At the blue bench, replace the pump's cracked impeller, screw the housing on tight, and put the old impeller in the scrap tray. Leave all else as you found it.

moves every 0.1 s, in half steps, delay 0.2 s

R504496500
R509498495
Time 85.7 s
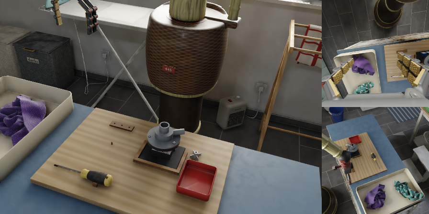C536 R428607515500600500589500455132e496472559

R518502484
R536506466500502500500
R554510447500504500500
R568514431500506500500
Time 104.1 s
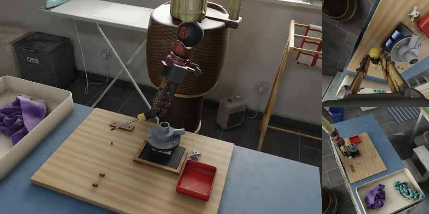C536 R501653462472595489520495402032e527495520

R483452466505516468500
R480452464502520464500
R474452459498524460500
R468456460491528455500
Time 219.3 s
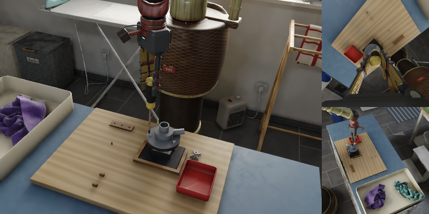C536 R497616436501600501483500599031e518485519

R498496500500620500500
R498496502500620500500
R496496502500620500500
R496496502500618500500
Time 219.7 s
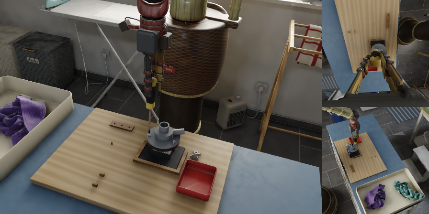C536 R496616436501600500567500574031e518485519

R496496502500618500500
R496498504500620500500
R496496504500620500500
R496496504500620500500
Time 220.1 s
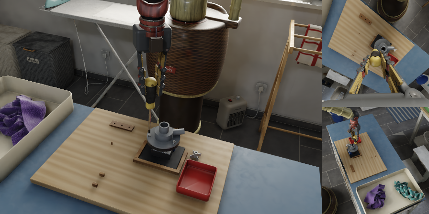C536 R496616435500600500600500494031e518485519

R496496504500620500500
R495496506500620500500
R497496506500620500500
R497496506500620500500
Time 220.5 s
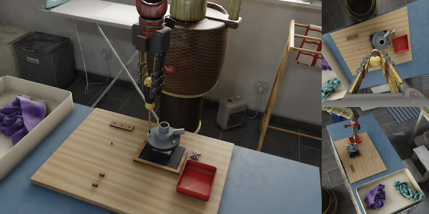C536 R495616435500600500567500425031e518485519

R497496506500620500500
R499496506500620500500
R499496506500620500500
R499496510498610500500
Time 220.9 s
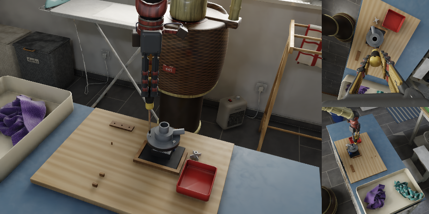C536 R495616436499600500483500401031e518485519

R499496508498570500500
Re496502483
R500494502500504500500
hold
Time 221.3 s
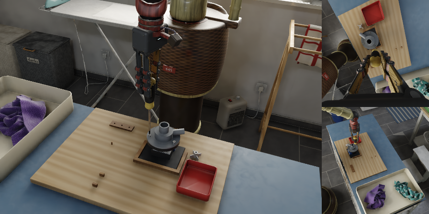C536 R495616437500600500435500424031e518484519

hold
R498508504
R498516502500492500500
R498512502500450500500
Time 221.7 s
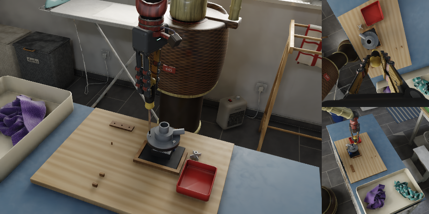C536 R495616437500600500435500424031e517485519

R498504500500406500500
R498504504498384500500
R500502500500380500500
R500502500500380500500
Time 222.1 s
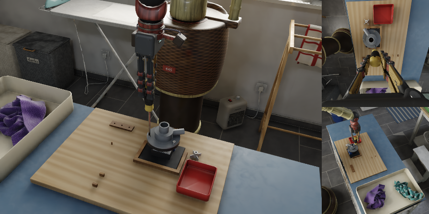C536 R495618436499600500487500401031e517485518

R500502500500380500500
R500504500500378498500
R504504502500378500500
R504504502500380500500
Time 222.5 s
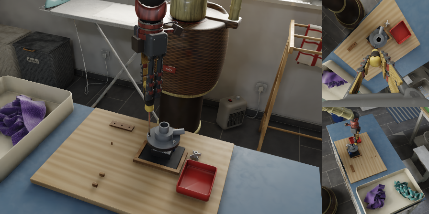C536 R495618435500600500577499436031e517486517

R504504502500380500500
R504504504500378500500
R506504505500378500500
R505504507500380500500
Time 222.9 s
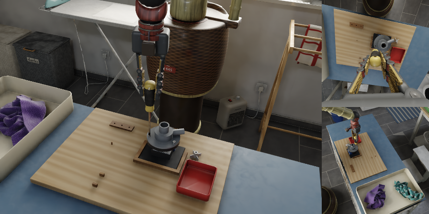C536 R496618434501600500598499521031e517486517

R505504507500380500500
R503504508500378500500
R503504512498378500500
R501504512498380500500
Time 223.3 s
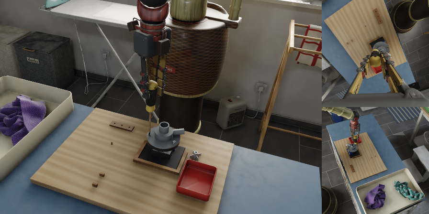C536 R497618435501600501545499589031e518486517

R501504510500380500500
R499504510500378500500
R499504508500378500500
R497504508500378500500
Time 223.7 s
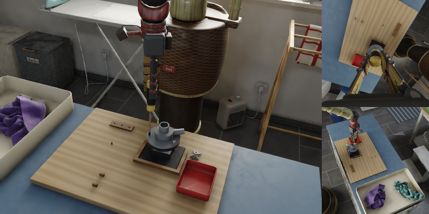C536 R497618436501600501469500595031e518486518

R495504510498388500500
R497504508498430500500
R497504508498474500500
R500504504500494500500
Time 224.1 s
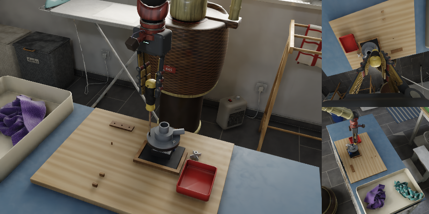C536 R496618437501600501413500549031e518486518

hold
hold
R500492504
R500482504500508500500
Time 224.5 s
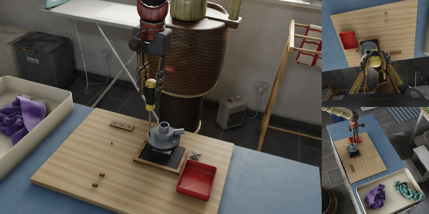C536 R496618437500600501411500546031e518486518

R500480504500550500500
R500488502500594500500
R502496502500614500500
R500496500500618500500
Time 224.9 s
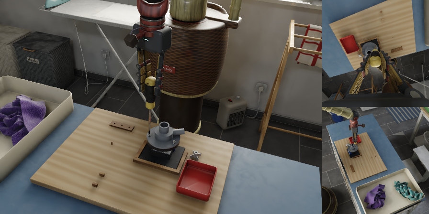C536 R496615437501600501434500575031e518485519

R500496500500620500500
R500496500500620500500
R498496498502620500500
R496496498502620500500
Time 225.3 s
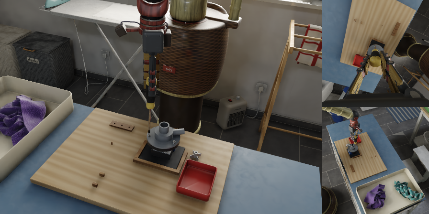C536 R497616436501600500528500596031e518485519

R496498502500620500500
R496498502500618500500
R496494502500618500500
R494494503500620500500
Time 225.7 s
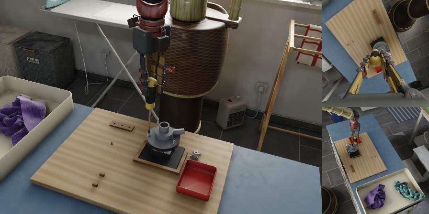C536 R496616435501600500587499548031e518485518

R494496503500620500500
R495498506500620500500
R495496506500620500500
R497496506500620500500
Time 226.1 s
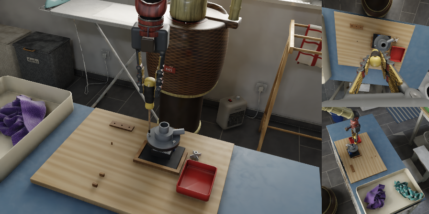C536 R495616435500600499587499452031e517485519

R497496506500620500500
R497496508500620500500
R497496506500620500500
R499496506500620500500
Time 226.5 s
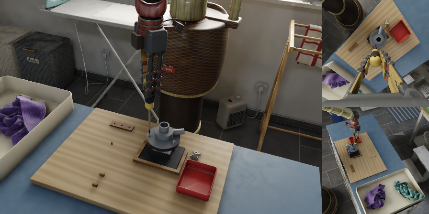C536 R495616436500600500527500404031e518485519

R499496506500620500500
R499496506500610500500
R499496506500570500500
hold
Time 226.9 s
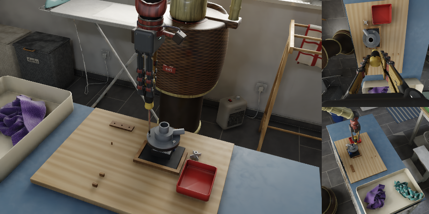C536 R495616436499600500444500417031e518485519

hold
R500496502500500500500
Re497498486
hold
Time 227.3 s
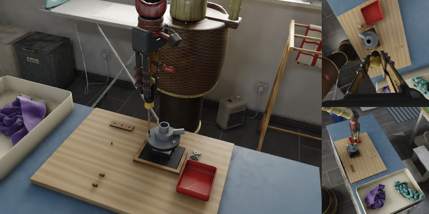C536 R495616436499600501435500424031e518485519

R500496504
R500496504
R499506506
R500516504500492500500
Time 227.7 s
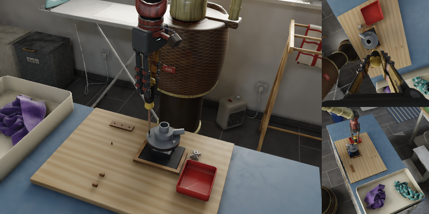C536 R495616436499600501435500424031e518484519

R499512506498450500500
R498506504498406500500
R500504502500384500500
R498502498502380500500
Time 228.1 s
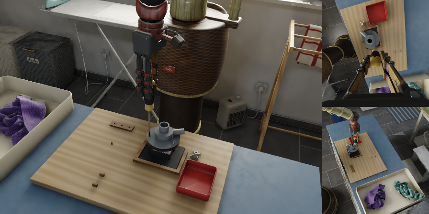C536 R495618437499600499466499406031e517485518

R500504498502380500500
R498504502500380498500
R502504502500380500500
R502504502500380500500
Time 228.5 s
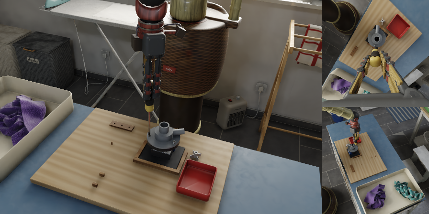C536 R495618435500600499552499414031e517485518

R504504500502378500500
R504504500502378500500
R504504504500380500500
R503504506500380500500
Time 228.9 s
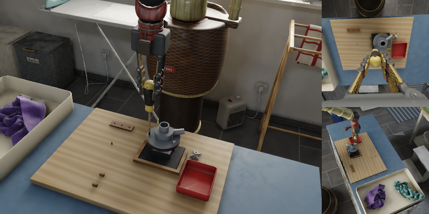C536 R496618434501600500600499499031e517486517

R503504506500380500500
R503504506500380500500
R503504508500378500500
R505504509500378502500
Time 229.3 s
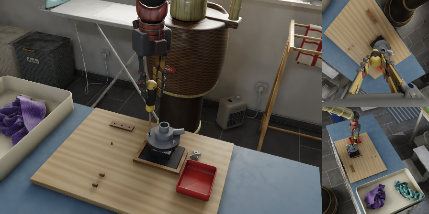C536 R496618435501600500572499569031e517486517

R505504509500380502500
R501504510500380500500
R499504514498378500500
R497504512498378500500
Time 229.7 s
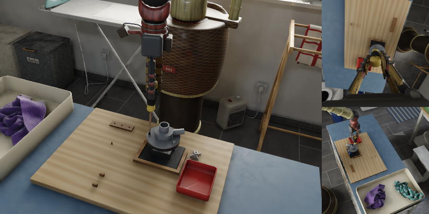C536 R497618436500600501491499600031e518486517

R497504508500380500500
R496504504502388500500
R497504506500430500500
R497504508498474500500
